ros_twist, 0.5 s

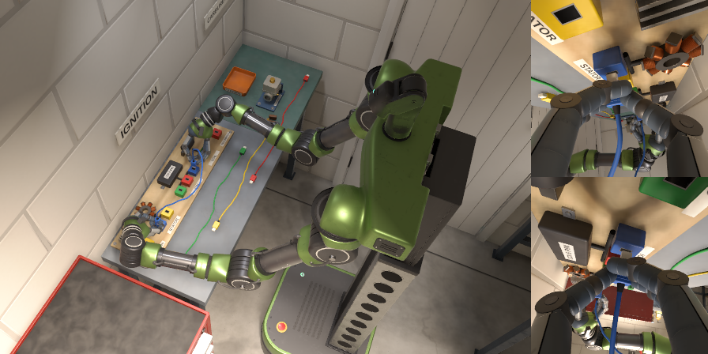R 665 -116 74, -4 68 -73, -92 -31 -23, 1, tips 0 -11 144, 12 -3 141, -12 17 147. L 670 176 75, -8 -68 -73, 92 -33 21, 0, tips 0 9 143, 12 3 142, -12 -19 147. Base. Camera 88 824 1631, 16 -52 -84, -92 -38 6

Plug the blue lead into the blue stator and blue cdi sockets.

right_twist: {linear: {x: -0.003, y: 0.015, z: -0.015}, angular: {x: 0.00, y: 0.00, z: 0.00}}
right_gripper: {position: 0.000}
right_thumb: {thumb_x: 0.000, thumb_y: 0.000, thumb_z: 0.000}
right_index: {index_x: 0.000, index_y: 0.000, index_z: 0.000}
right_middle: {middle_x: 0.000, middle_y: 0.000, middle_z: 0.000}
left_twist: {linear: {x: -0.002, y: -0.016, z: -0.015}, angular: {x: 0.01, y: 0.00, z: -0.01}}
left_gripper: {position: 0.000}
left_thumb: {thumb_x: 0.000, thumb_y: 0.000, thumb_z: 0.000}
left_index: {index_x: 0.000, index_y: 0.000, index_z: 0.000}
left_middle: {middle_x: 0.000, middle_y: 0.000, middle_z: 0.000}
cmd_vel: {linear: {x: 0.000, y: 0.000}, angular: {z: 0.000}}
